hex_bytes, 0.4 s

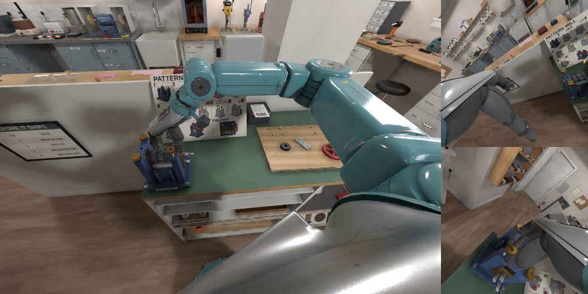R -148 330 290, 0 100 0, -99 0 -12, 17, tips 15 30 124, 24 62 126, 7 63 125. L -376 62 112, 0 100 0, 50 0 -87, 96, tips 15 12 123, 21 -106 124, 4 -106 125. Base. Head -30 48. Camera 1385, 0 74 67, 100 0 0

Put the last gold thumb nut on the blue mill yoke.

80180A807800800800F8A800800800800800800800800800800800800800800800000800800800800800800800800800800800800800800
